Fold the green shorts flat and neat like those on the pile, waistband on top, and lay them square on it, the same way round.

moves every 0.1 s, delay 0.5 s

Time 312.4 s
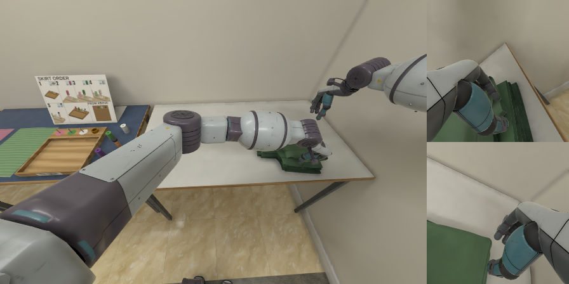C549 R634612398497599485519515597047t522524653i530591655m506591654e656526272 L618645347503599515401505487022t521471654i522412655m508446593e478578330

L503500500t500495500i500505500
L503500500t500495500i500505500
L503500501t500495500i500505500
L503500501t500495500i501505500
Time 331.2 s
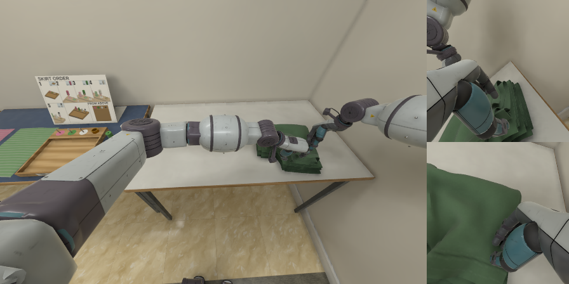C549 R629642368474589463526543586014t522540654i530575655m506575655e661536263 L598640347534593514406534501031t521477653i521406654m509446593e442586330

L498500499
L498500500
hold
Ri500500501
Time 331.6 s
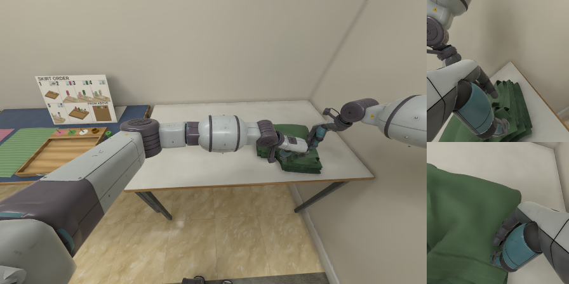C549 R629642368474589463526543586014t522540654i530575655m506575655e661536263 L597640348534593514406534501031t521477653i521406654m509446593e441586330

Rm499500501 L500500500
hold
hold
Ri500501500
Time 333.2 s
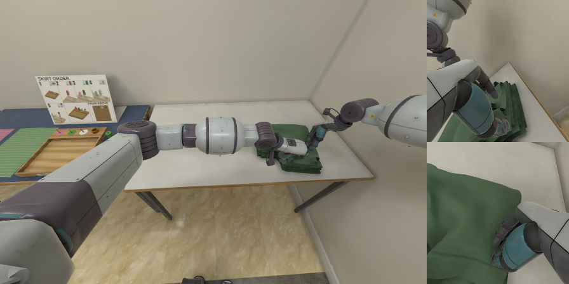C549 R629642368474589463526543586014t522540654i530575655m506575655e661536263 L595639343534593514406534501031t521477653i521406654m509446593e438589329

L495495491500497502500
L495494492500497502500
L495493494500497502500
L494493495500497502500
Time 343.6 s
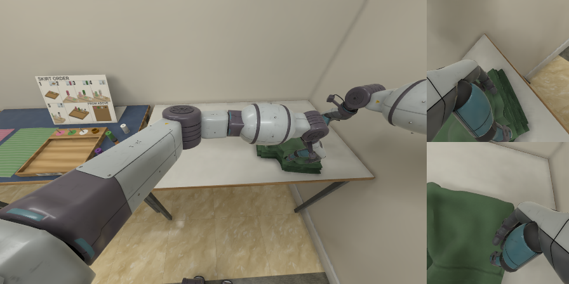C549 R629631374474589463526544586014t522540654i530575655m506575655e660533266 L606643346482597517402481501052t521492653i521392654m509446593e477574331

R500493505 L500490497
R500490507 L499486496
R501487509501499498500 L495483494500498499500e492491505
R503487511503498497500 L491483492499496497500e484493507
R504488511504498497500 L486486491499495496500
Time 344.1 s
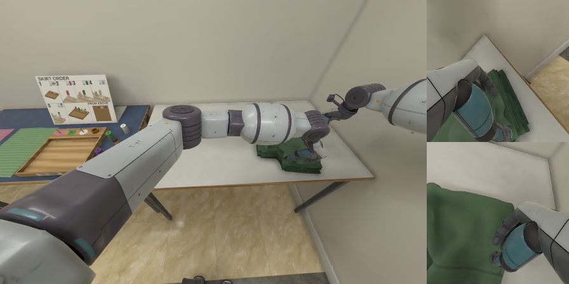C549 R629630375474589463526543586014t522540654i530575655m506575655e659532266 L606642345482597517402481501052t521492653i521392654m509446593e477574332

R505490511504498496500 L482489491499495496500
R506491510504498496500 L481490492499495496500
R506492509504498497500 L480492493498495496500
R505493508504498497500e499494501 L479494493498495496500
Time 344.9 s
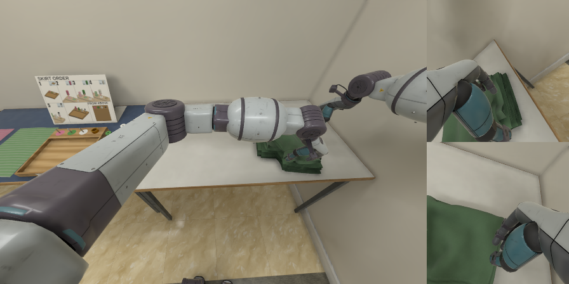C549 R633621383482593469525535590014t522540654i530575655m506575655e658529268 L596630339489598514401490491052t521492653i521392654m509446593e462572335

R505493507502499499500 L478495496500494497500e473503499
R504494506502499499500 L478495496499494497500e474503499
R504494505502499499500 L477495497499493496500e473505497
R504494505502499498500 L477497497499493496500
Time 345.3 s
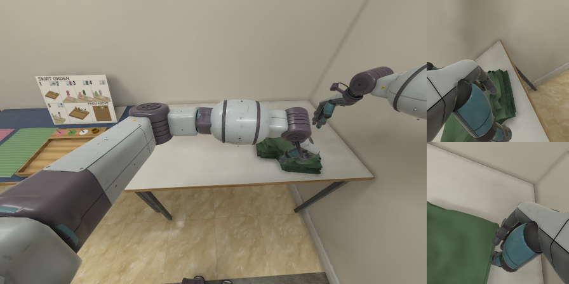C549 R635618387487595473524529593014t522540654i530575655m506575655e658528269 L587628336494599512402497482052t521492653i521392654m509446593e450575335

R504493505503499498500 L477497498500494497500
R503495504 L477498499500494497500
R503496503502500499500 L477498499499494496500
R502497503502499499500 L479499499499495497500
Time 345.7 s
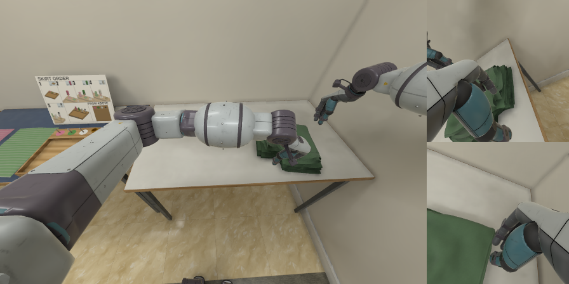C549 R637615390488596476523527594014t522540654i530575655m506575655e657527269 L577626334499599511404502472052t521492653i521392654m509446593e437577334

R502497502 L482499501500495498500
R502498501501500499500 L488500501500496498500
L493501500
hold
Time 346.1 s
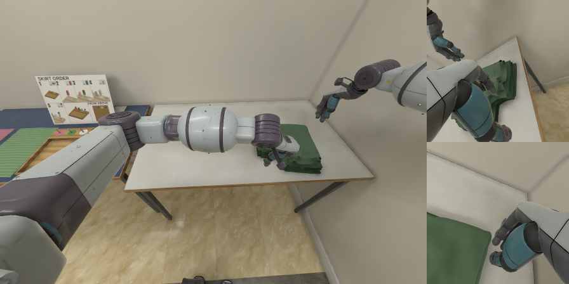C549 R638613392491597479522523595014t522540654i530575655m506575655e658527269 L567624333504599511408508463052t521492653i521392654m509446593e425581331

hold
L500500500
hold
hold
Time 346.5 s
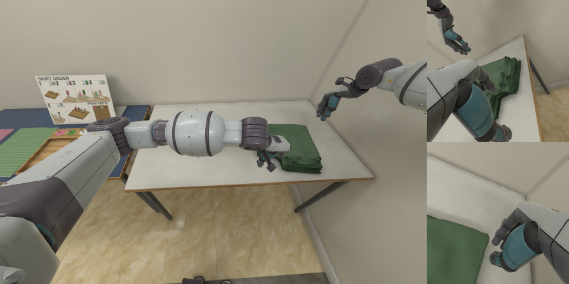C549 R639612393492598480522521595014t522540654i530575655m506575655e658527268 L561624334507599511410511458052t521492653i521392654m509446593e419584328

L497500501500499500500e497497500
L493500502500498499500e491498498
L486500504500497498500e483501495
L479500507501497497500
L474500510501496496500
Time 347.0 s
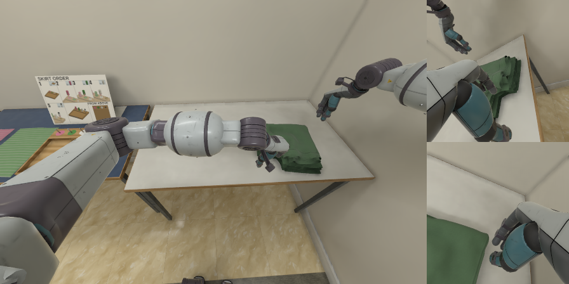C549 R639612393492598480522521595014t522540654i530575655m506575655e658527268 L561624334507599511410511458052t521492653i521392654m509446593e419583328

L472500511500495495500
L471501512501495495500
L472501514501495495500e467501484
L472501514501494495500e468500484
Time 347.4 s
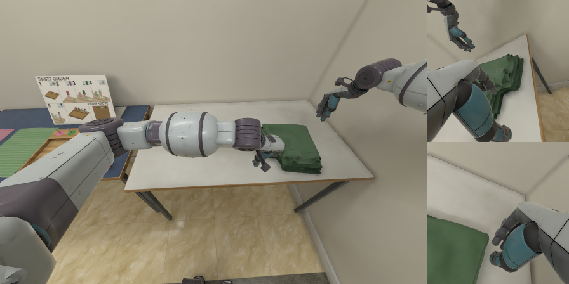C549 R639612393492598480522521595014t522540654i530575655m506575655e658527268 L555624336509599512412513454052t521492653i521392654m509446593e412583326

L472500515501494495500
L473502516501495495500
L474502517501495495500
L475504518501495495500
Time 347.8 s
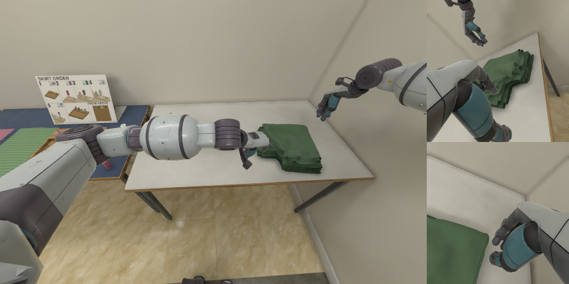C549 R639612393492598480522521595014t522540654i530575655m506575655e658527268 L543624341515598514417520448052t521492653i521392654m509446593e397585319

L476506520502495495500
L478507521502495496500
L480507521501495496500e484501486
L482508520501495496500e486500487
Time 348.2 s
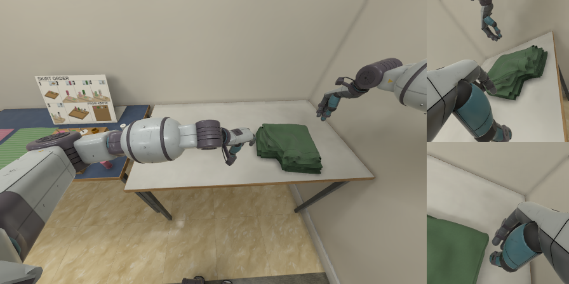C549 R639612393492598480522521595014t522540654i530575655m506575655e658527268 L532624348522596516424527442052t521492653i521392654m509446593e384586311

L485507517502496496500e489502489
L489505512501497497500e493503492
L494503507
L498500504
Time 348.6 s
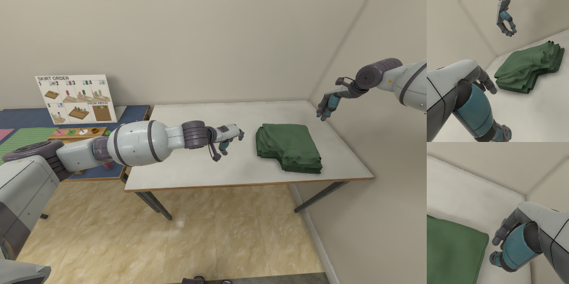C549 R639612393492598480522521595014t522540654i530575655m506575655e658527268 L522627357527594520430533437052t521492653i521392654m509446593e376587304

hold
hold
hold
L503499500t500496500i500503500
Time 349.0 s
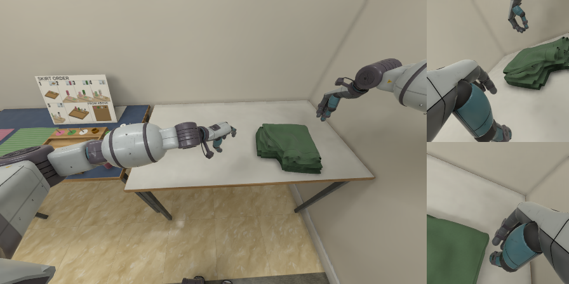C549 R639612393492598480522521595014t522540654i530575655m506575655e658527268 L517629363530593522434537434052t521492653i521392654m509446593e373587300

L508497499500501501500t500492500i500506500
L515495498500503502500i500509500
L522493497500505503500i500506500
L527492497499506504500t500496500i500505500
L530491497499506504500t500496500i500504500
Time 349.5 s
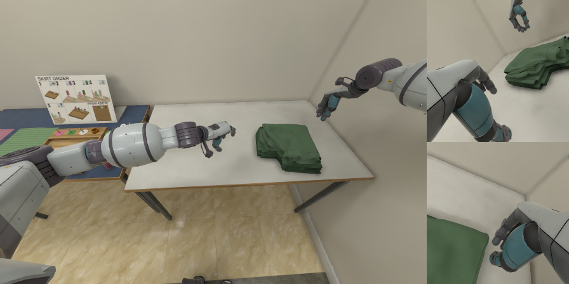C549 R639612393492598480522521595014t522540654i530575655m506575655e658527268 L517629363530593522434537434052t521492653i521392654m509446593e373587300

L532492497499507504500t500499500i500503500e527488526
L533492497499507504500t501491499i501510499m500500498
L532493498499507505500t500499500i500501500m500499500
L532495497499507505500i499498500
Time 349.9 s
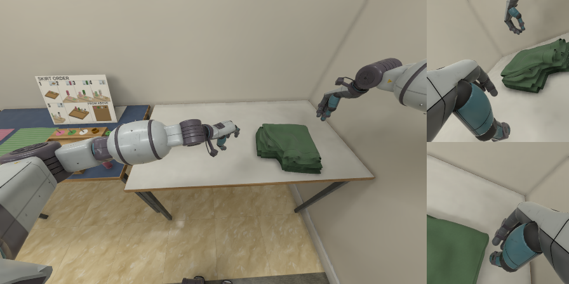C549 R639612393492598480522521595014t522540654i530575655m506575655e658527268 L525627362528594521430535438040t521484653i521401654m509446593e380586307

L533495497499507504500i499495501
L533496497499507504500m500500501e533488520
L533497497499507505500e534486519
L533498498499507504500e535488517
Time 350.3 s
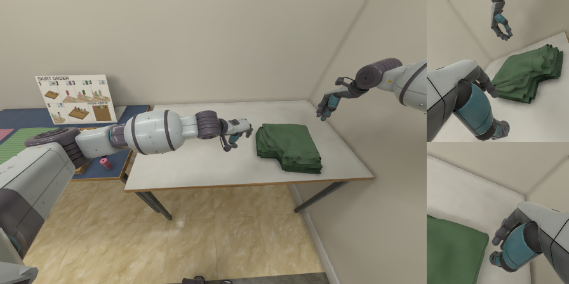C549 R639612393492598480522521595014t522540654i530575655m506575655e658527268 L538624361524596517422529445030t521478653i522408654m509446592e393581318

L533500498499508504500
L533501498500509504500
L533501498500509503500
L532503498500509503500
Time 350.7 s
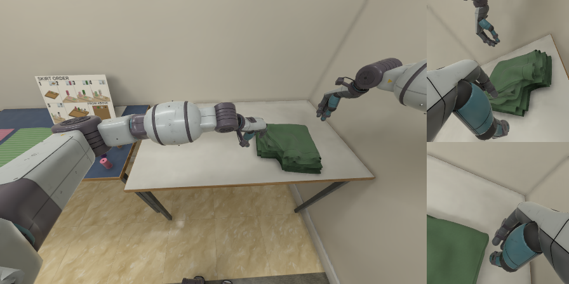C549 R639612393492598480522521595014t522540654i530575655m506575655e658526268 L553622359518597513414522453035t521480653i521403655m509445593e407576327

R500500500 L532504498501509503500e534491509
L533504498501509503500e535491508
L532506499501509503500e536493505
L532507499500509503500e536495503
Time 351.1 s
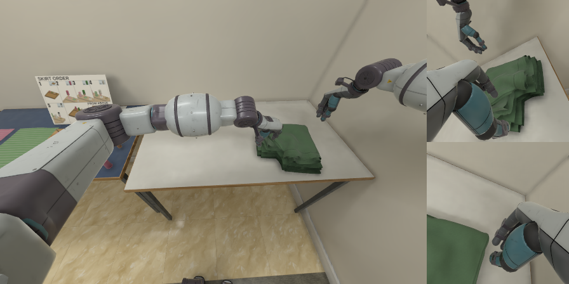C549 R639612393492598480522521595014t522540654i530575655m506575655e658527268 L567622358513599510408516465035t521480653i521403655m509446593e423572333

L532508499500509503500e537496502
L531510498501509503500
L531510499501509503500
L530512499501508503500
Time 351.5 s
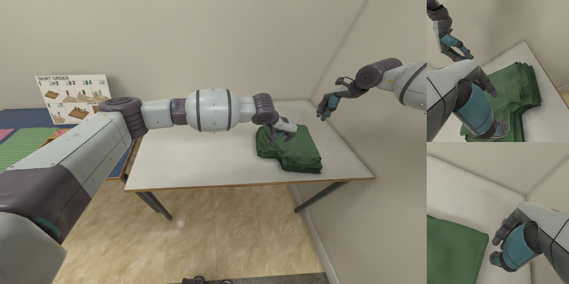C549 R639612393492598480522521595014t522540654i530575655m506575655e658526268 L581624357510599509403511478035t521480653i521403655m509446593e439569337

L525515499501507502500
L519515500502505501500
L512511500501503500500
L507507500501502500500
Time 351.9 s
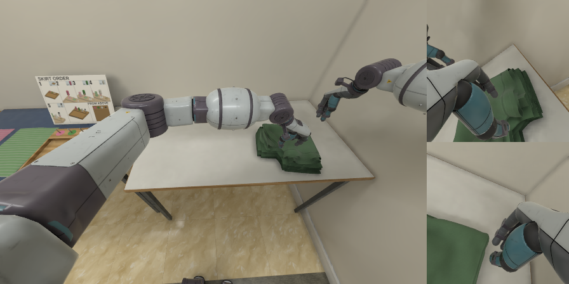C549 R639612393492598480522521595014t522540654i530575655m506575655e658527268 L595628357506599509401506492035t521480653i521403655m509446593e455568337

L503504501
hold
L500500499
hold
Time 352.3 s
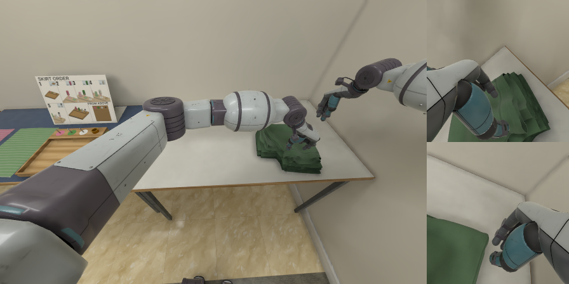C549 R639612393492598480522521595014t522540654i530575655m506575655e658527268 L605635357503599510400503502035t521480653i521403655m509446593e466571335

hold
L500501500
L500502500
L500503500
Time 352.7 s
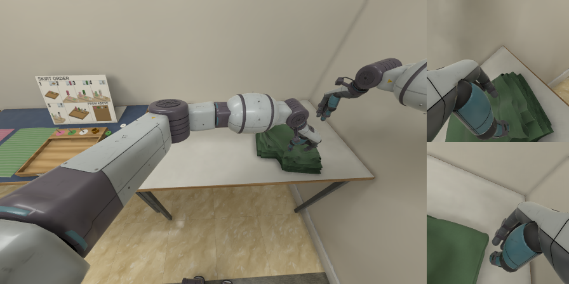C549 R639612393492598480522521595014t522540654i530575655m506575655e658527268 L606636357503599510400503503035t521480653i521403655m509446593e467571335

L500504500e500499500
L500506500500500499500e499500500
L500506500
L500507500
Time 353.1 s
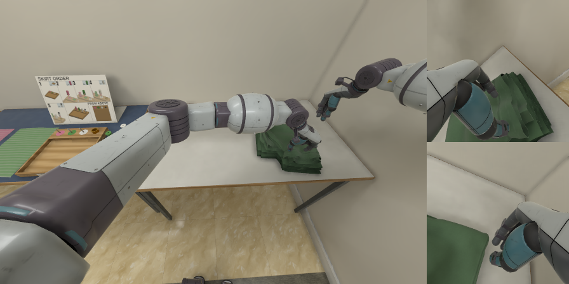C549 R639612393492598480522521595014t522540654i530575655m506575655e658527268 L606636357503599510400503503035t521480653i521403655m509446593e467571335

L500506500
L500507500
L500507501500500499500
L500507500
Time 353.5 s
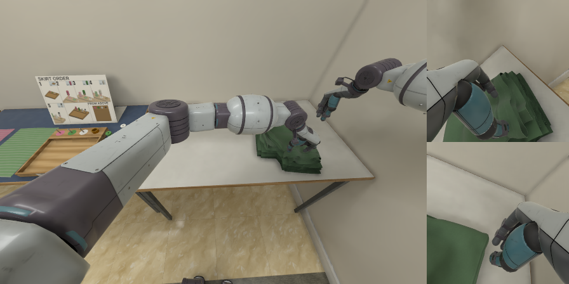C549 R639612393492598480522521595014t522540654i530575655m506575655e658527268 L606639357504599510400504503035t521480653i521403655m509446593e467572334

L499507500
L500506500
L500505500
L500504500
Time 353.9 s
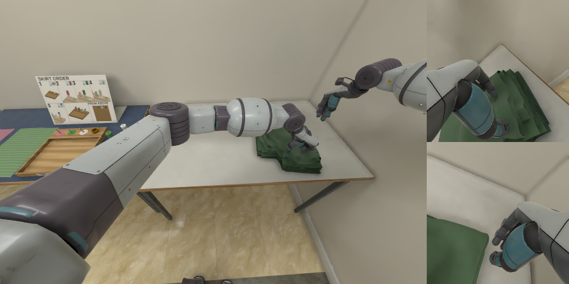C549 R639612393492598480522521595014t522540654i530575655m506575655e658527268 L607642357505599510400505503035t521480653i521403655m509446593e467574334

L500503500
hold
Lt501500501
hold
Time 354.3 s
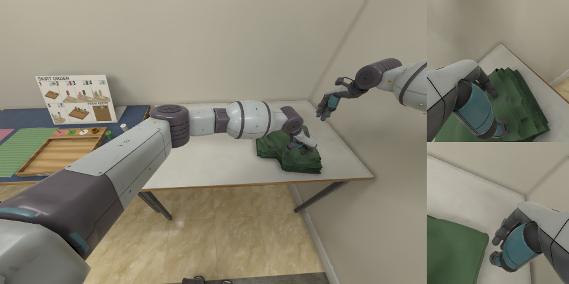C549 R639612393492598480522521595014t522540654i530575655m506575655e658527268 L606644357505599510400505503035t521480653i521403655m509446593e467575333

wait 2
Lt500505500i500497500
Lt500510500i500493500
Lt500514500i500490500
Lt501514499i500491500
Lt501511499
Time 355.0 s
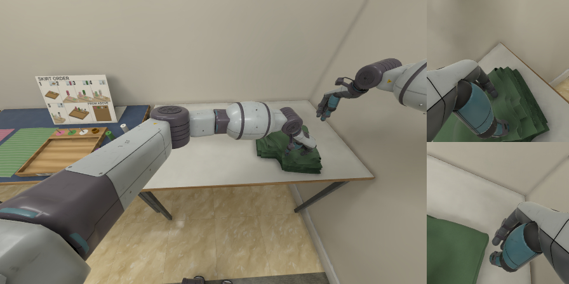C549 R639612393492598480522521595014t522540654i530575655m506575655e658527268 L606645357505599510400505503035t521480654i521403655m509446593e467576333

Lt501508499
Lt500504499
Lt500494500i501502500m500500499
L499500500t500486501i501508500m500500496
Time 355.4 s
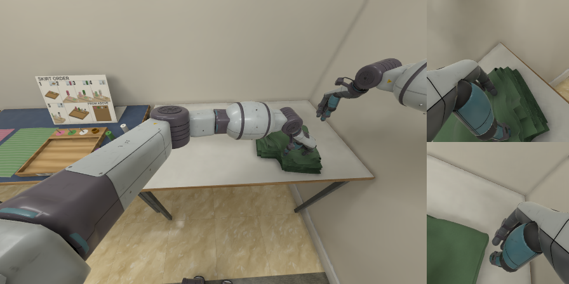C549 R639612393492598480522521595014t522540654i530575655m506575655e658527268 L606645357505599510400505503052t521492654i521394655m509445593e467576333

Lt500481501i501514500
Lt500484500i501513500m500500496
Lt500490499i500508499m500500496
Lt500493499i500505499m500500496
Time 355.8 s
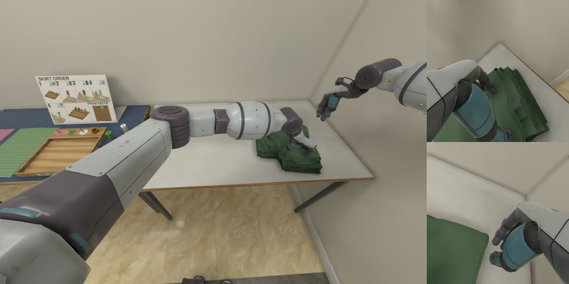C549 R639612393492598480522521595014t522540654i530575655m506575655e658527268 L606645357505599510400505503057t522496653i521392655m509445593e467576333

Lm500500496
Lt500498500m500500496
Lm500500498
Lm500500501
